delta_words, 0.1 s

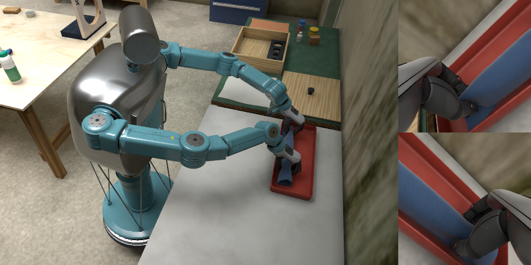R 340 937 712, 0 100 0, 95 0 -30, 23, tips 15 26 125, 21 63 126, 4 65 126. L 400 934 905, 0 100 0, -95 0 30, 4, tips 16 -34 125, 22 -52 126, 4 -53 126. Base. Camera 962, 0 72 70, 100 0 0

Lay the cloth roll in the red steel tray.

R right 3 down 1 near 1 open 28t500486500i500518500m500517500 L right 2 near 1 open 46t499522499i500472500m500472500 B500500500
